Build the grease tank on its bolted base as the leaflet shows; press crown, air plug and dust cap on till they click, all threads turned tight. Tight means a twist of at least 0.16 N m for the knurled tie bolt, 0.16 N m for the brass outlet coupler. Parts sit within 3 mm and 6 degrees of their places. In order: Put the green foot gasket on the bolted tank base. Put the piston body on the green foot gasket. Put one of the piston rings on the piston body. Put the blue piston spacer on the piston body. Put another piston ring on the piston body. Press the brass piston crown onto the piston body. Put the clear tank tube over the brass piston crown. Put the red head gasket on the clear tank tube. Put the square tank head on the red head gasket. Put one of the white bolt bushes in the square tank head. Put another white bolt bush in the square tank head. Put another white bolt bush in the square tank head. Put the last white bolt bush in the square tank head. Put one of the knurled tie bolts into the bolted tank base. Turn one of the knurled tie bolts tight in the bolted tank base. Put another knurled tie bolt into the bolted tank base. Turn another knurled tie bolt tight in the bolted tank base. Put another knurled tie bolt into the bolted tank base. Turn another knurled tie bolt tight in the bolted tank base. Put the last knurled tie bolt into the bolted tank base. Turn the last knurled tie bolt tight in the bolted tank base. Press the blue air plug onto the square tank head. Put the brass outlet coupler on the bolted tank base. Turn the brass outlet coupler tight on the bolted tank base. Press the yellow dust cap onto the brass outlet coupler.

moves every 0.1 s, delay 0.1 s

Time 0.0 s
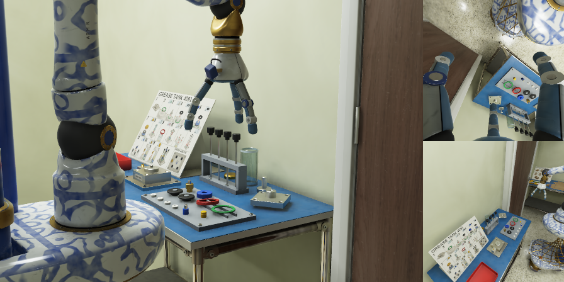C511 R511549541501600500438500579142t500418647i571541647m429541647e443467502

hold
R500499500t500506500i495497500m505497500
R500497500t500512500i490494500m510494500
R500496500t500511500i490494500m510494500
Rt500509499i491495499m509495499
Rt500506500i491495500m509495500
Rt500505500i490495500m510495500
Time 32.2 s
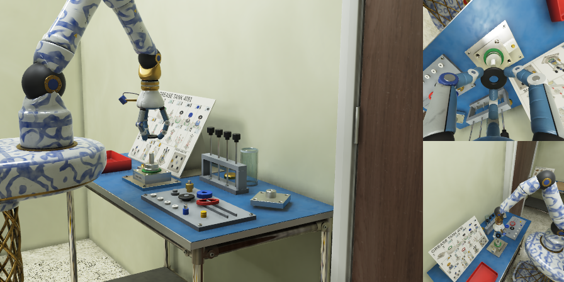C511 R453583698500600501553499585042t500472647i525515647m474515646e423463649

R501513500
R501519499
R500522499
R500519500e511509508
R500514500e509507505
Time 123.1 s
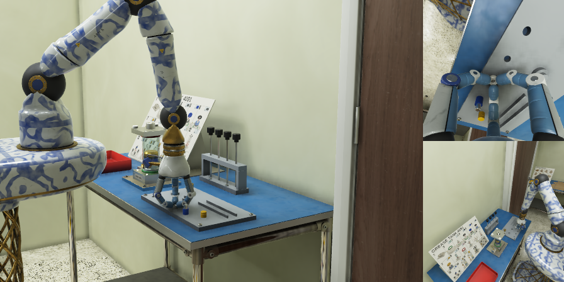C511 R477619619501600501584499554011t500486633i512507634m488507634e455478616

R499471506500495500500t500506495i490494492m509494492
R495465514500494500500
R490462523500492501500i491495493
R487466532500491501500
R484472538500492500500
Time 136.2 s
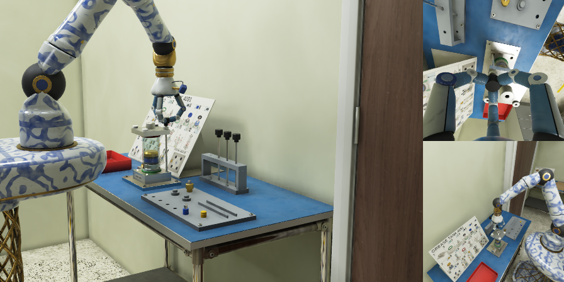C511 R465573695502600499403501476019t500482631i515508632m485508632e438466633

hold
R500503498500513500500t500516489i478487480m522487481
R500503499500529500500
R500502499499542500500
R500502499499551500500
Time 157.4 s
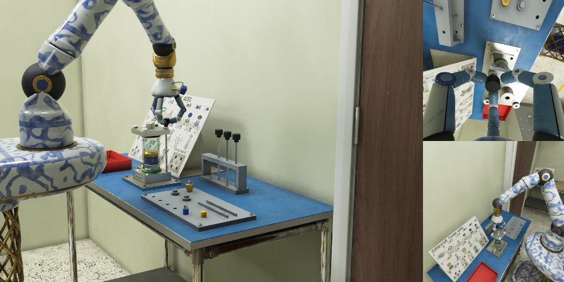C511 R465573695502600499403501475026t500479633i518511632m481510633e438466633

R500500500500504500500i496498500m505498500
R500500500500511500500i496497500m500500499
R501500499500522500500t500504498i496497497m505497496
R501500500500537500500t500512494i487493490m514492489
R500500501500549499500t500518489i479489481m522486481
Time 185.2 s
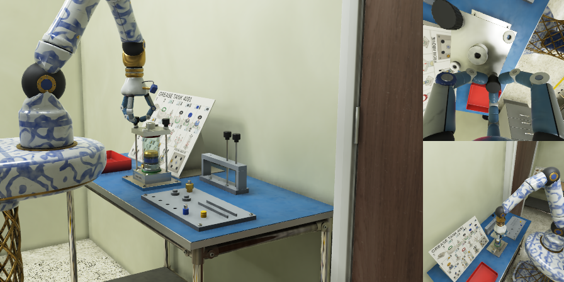C511 R440573700501600499404501471021t500482632i516508632m484510633e425460639

R500500500500555499500t500516489m523486479
R500500500500556500500
R500500500500556500500m523485479
R501500500500556499500
R501500500500556499500
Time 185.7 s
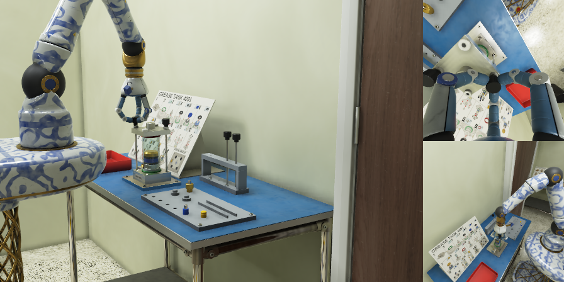C511 R440573700501600499426501567019t500483631i515508631m485510632e419459642

R501500500500556499500
R501500500500556500500
R501500500500555500500
R501500500500556499500
R501500500500556499500
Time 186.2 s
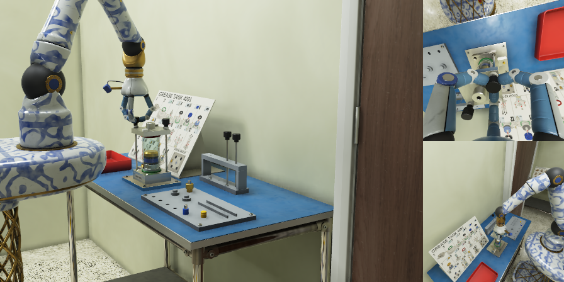C511 R440573701501600499525501597019t500483631i515508631m485510632e414458645

R501500500500556499500
R501500500500556499500
R501500499500556499500
R501500499500555499500
R501500499500556499500
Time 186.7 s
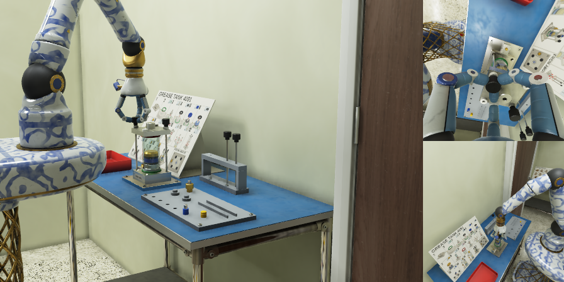C511 R440573701501600499597499523019t500483631i515508631m485510632e410458648

R501500499500556499500
R500500499500556499500
R500500499500556499500
R500500499500556499500
R500500499500556499500
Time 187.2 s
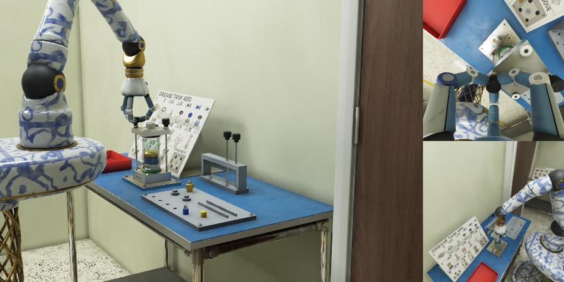C511 R440573701501600500566499425019t500483631i515508631m485510632e406458650

R500500500500555499500
R500500500500552499500
R500500500500532499500
R500500500499510500500
Rt500514490i479490483m522486480
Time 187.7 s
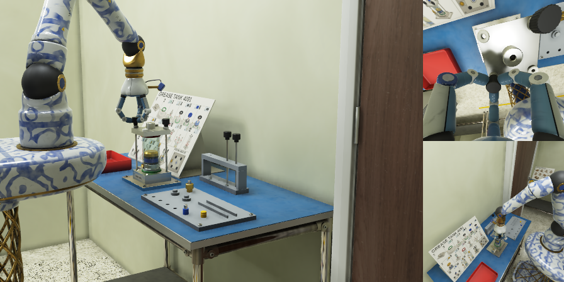C511 R440573701502600500480500402019t500483631i515508631m485510632e402458652

Rt500511493i483493488m517488485
Rt500508495i487495492m514491490
Rt500503498i495498497m505497497
Rt500499500i500500501m500500501
R500500500500498500500t500499500i501501500m499501500
R500501500500496500500t500498500i501501500m499501500
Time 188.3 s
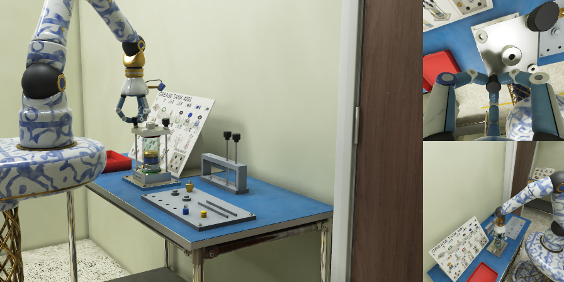C511 R440573701501600499479499402021t500482631i516508632m484510633e402458652

R500501500500487500500t500498499i502501499m498501499
R500500500500475500500t500494501i505503500m495503500
R500500500500460500500i506503500m495502500
R500500499500450501500i504503501
R500500499500446501500
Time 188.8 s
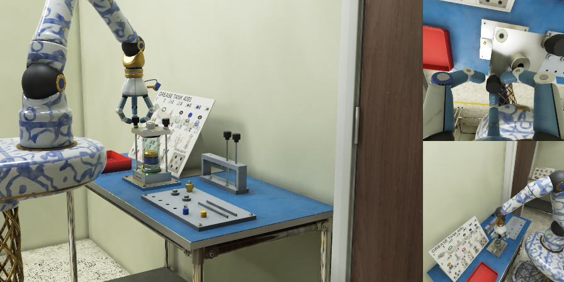C511 R440573701502600499528499404033t500476632i521511632m479513633e403458652

R500499500500444501500
R500499500500444501500
R500500500500445501500
R500500500500445500500
R500500500500445500500
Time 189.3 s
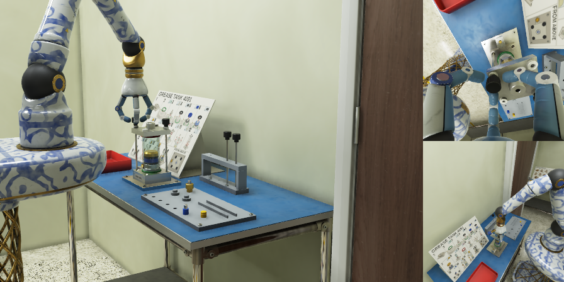C511 R440573701501600500598498479035t500475632i522513633m478513633e408458649

R500500499499444501500
R500500499499445501500
R500500500500445501500
R500500500500445501500
R500499500500445501500
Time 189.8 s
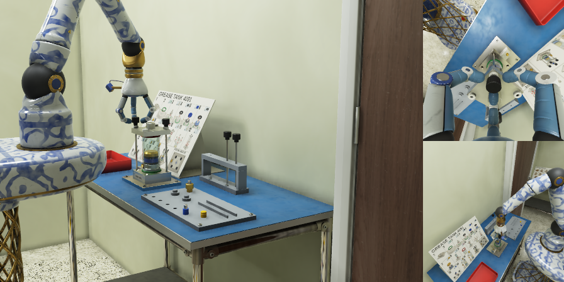C511 R440573701502600500565499576035t500475632i522513633m478513633e412458646

R500499500500444501500
R500500500500444500500
R501500500500445500500
R500500500499445501500
R500499500499444501500
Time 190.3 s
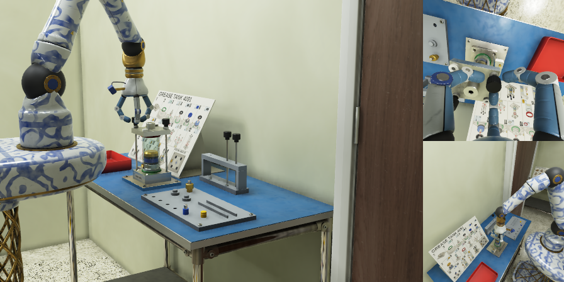C511 R440573701502600500464501593035t500475632i522513633m478513633e416458644

R500499500500444500500
R500500499500445500500
R500500499500445501500
R500500500500445501500
R500500500500445501500
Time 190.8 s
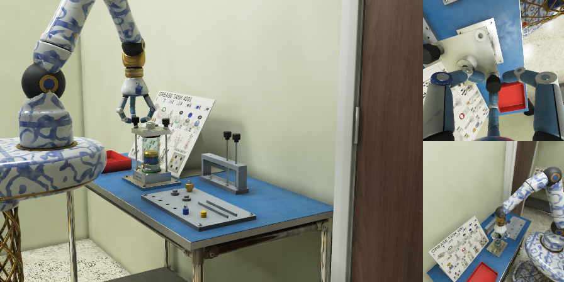C511 R440573700501600499401501512035t500475632i522513633m478513633e422459641

R500499500500448500500e515505492
R501499500500468500500
hold
hold
hold
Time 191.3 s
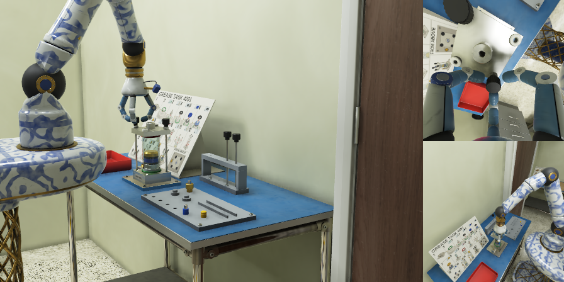C511 R440573700502600499412501453035t500475632i522513633m478513633e428461638

Rt500503500i498499500m503498500
Rt500506500i496498500m504497500
Rm504497500
Rt500504500i496497500m505497500
R500500500500502500500t500503500i496497500m505497500
R500500500500504500500t500503500i496497500m501500500
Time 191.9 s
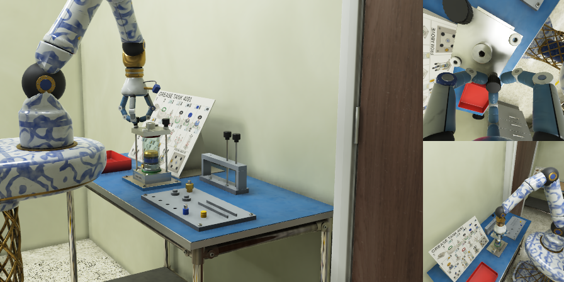C511 R440573700502600499411501454025t500481632i518511633m482510633e427461638

R500500500500511500500t500498500i495498500
R500500500500522500500t500505496i491495494m510494493
R500500500500537500500t500511492i485492487m518489486
R500500500500550499500t500514490i481490483m521487483
R500500500500555499500t500514490i479490482m521487481
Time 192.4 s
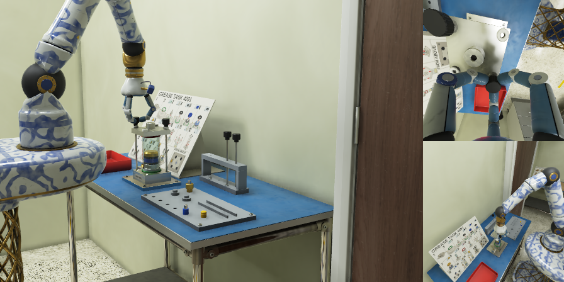C511 R440574700501600499401501488019t500483631i515507632m485510632e425460639

R500499500500556499500t500516489i478489480m523486479
R500499500500555499500
R501499500500556500500
R501500500500556500500
R501500500500555499500
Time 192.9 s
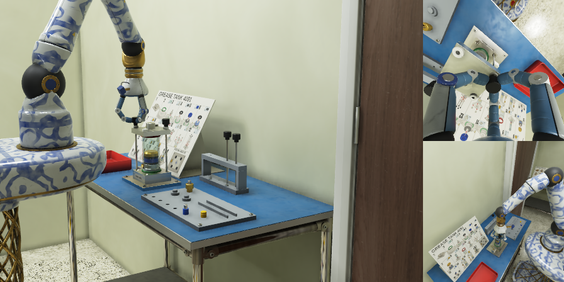C511 R440574700501600499443501582019t500483631i515507632m485510632e419459643

R501500500500556499500
R501500500500556499500
R501500500500556499500
R501500500500556499500
R501500499500557499500
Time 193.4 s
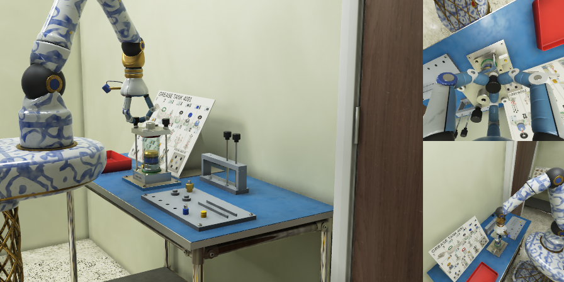C511 R440573701502600499545500589019t500483631i515507632m485510632e414458646

R501500499501556499500
R501500499501556499500
R501500499500556500500
R501500499500555500500
R501500499500555499500
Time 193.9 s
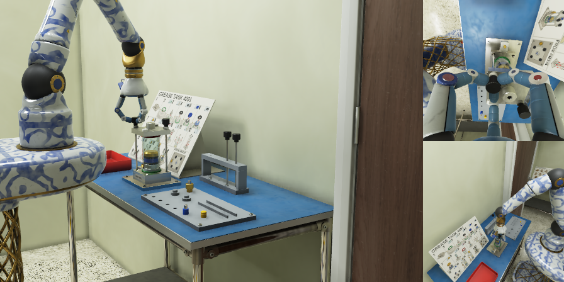C511 R440573701501600500600499501019t500483631i515507632m485510632e409458648

R500500499500556499500
R500500499500556499500
R500500499500556499500
R500500499500556499500i477489481m524486479
R500500499500555499500
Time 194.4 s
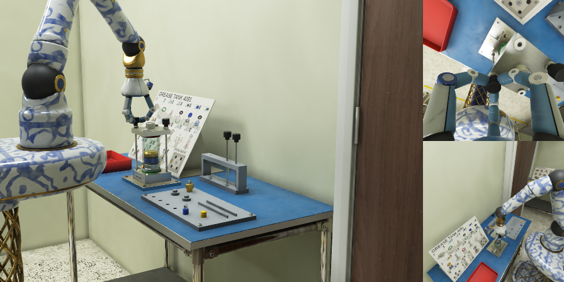C511 R440573701501600500548499412019t500483631i515507632m485510632e405458650

R500500499500552499500
R499500499500532500500
R499500499499510500500
hold
hold
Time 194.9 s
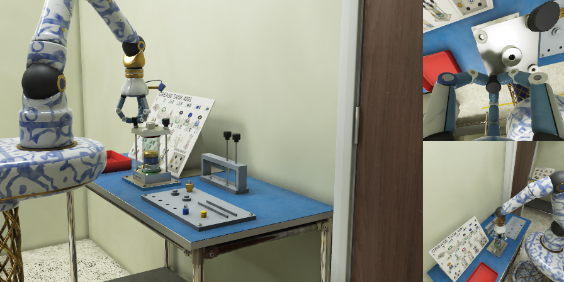C511 R440573701501600499478500402019t500483631i515507632m485510632e402458652

Rt500512492i482492486m519489485
R499500500t500504498i493497496m507496496
R499500500500498500500t500499500i500500501m500500501
R499500500500495500500t500498500i501501500m499501500
R499500500500485500500t500498500i501501500m498501500
R499500500500474500500t500498499i502501499m498501499
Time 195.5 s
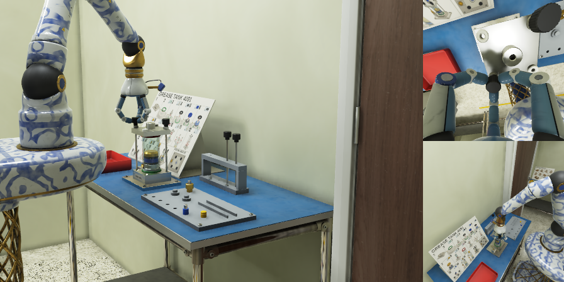C511 R440573701501600499485499401022t500481632i517508633m484510633e402458652

R500500500500461500500t500495501i505503500m495503500
R500500500500450501500t500494501i506503500m496502500
R500500500500445501500t500496501i504503500
R500500500500444501500i501502500
R500500500499444501500m499500500
